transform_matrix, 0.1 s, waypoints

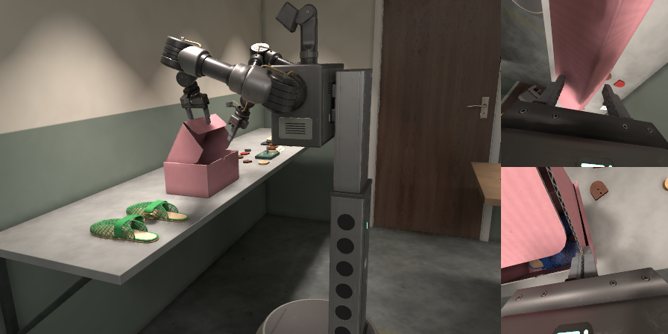R 481 -198 198, 48 1 -88, -1 -100 -2, 2. L 548 -51 298, 0 -38 -93, 100 2 -1, 70. Base. Camera -358 1444 522, 40 -88 -24, -91 -40 -3
right matrix: 0.876 -0.013 0.482 0.481 -0.019 -1.000 0.007 -0.198 0.482 -0.015 -0.876 0.198; gripper: 0.002
left matrix: -0.017 1.000 0.001 0.548 0.926 0.016 -0.377 -0.051 -0.376 -0.005 -0.926 0.298; gripper: 0.070
base: 0.000 0.000 0.000

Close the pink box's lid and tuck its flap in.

right matrix: 0.878 -0.016 0.478 0.482 -0.019 -1.000 0.002 -0.198 0.478 -0.010 -0.878 0.200; gripper: 0.035
left matrix: -0.014 1.000 -0.004 0.549 0.925 0.011 -0.380 -0.050 -0.380 -0.009 -0.925 0.295
